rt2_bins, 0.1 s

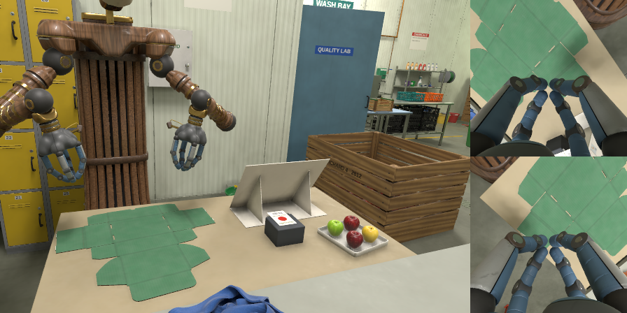R 619 -208 242, 0 26 -97, 100 0 0, 13, tips 0 -16 179, 15 0 178, 0 16 179, -16 0 178. L 619 204 243, 0 -26 -97, -100 0 0, 13, tips 0 16 179, 16 0 179, 0 -16 179, -16 0 179. Base. Camera 1842 -153 682, -86 42 -29, 42 91 5

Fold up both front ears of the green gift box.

0 128 128 121 128 128 128 238 128 128 128 128 128 128 128 128 128 128 128 128 128 128 121 128 128 128 239 128 128 128 128 128 128 128 128 128 128 128 128 128 128 128
